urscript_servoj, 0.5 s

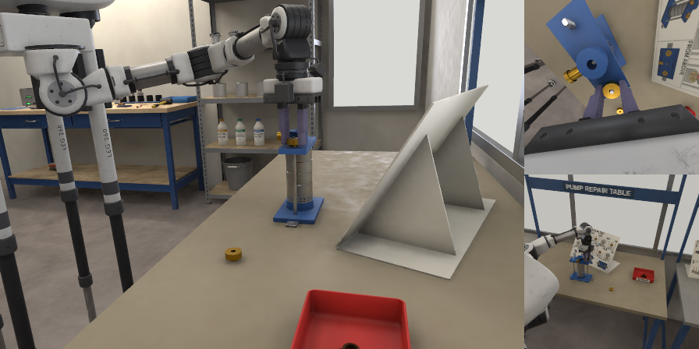R joints -63 98 81 85 -97 -99 63, 773 193 180, 0 0 -100, 100 7 0, 28. Torso joints 657. Base. Camera 1200 -474 322, -59 76 -26, 80 60 -5
servoj([-1.0983, 1.7078, 1.4217, 1.4834, -1.6971, -1.7285, 1.0930])
rq_move(191)
set_torso([0.657])
set_base([0.000, 0.000, 0.0000])

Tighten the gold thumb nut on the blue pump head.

servoj([-1.0996, 1.6769, 1.3885, 1.4909, -1.6648, -1.7493, 2.2003])
rq_move(211)
